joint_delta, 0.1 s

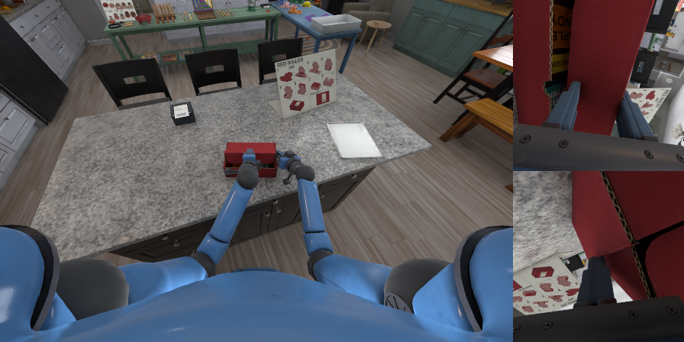R joints -3 7 97 28 -43 -16, 662 -109 1107, 84 37 -40, -30 92 23, 0. L joints -29 7 108 -28 -62 -61, 610 30 1145, 87 0 -50, 50 0 87, 49. Torso joints 843. Base. Head 0 55. Camera 97 -1 1758, 58 0 -82, 0 -100 0

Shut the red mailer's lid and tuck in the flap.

R497504484495495502500 L499490480492524517499 B500500500
